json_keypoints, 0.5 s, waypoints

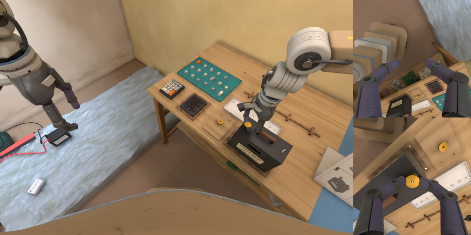R 374 -273 144, 0 0 -100, 100 9 0, 20, tips 0 -18 146, 0 18 146. L 299 261 324, 0 0 -100, 97 26 0, 47, tips 0 32 146, 0 -32 147. Base. Head 0 57. Camera 87 0 643, 54 0 -84, 0 -100 0
{"right": {"points": [374.4, -272.7, 264.3, 354.4, -274.8, 144.3, 394.2, -271.1, 144.3], "thumb": [0.0, -18.2, 145.8], "index": [0.0, 18.4, 146.0]}, "left": {"points": [298.9, 261.7, 443.7, 331.3, 270.0, 323.7, 266.9, 252.7, 323.6], "thumb": [0.0, 31.8, 146.1], "index": [0.0, -31.5, 146.8]}, "base": [0.0, 0.0, 0.000], "head": [0.002, 1.000]}

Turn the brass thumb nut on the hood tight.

{"right": {"points": [373.9, -272.0, 264.9, 362.2, -270.6, 144.9, 387.0, -273.5, 145.0], "thumb": [0.0, -7.4, 141.4], "index": [0.0, 2.6, 139.8]}, "left": {"points": [298.9, 261.6, 443.6, 331.2, 270.1, 323.6, 266.9, 252.7, 323.6], "thumb": [0.0, 32.3, 146.1], "index": [0.0, -31.8, 146.8]}, "base": [-0.1, 0.3, 0.000]}
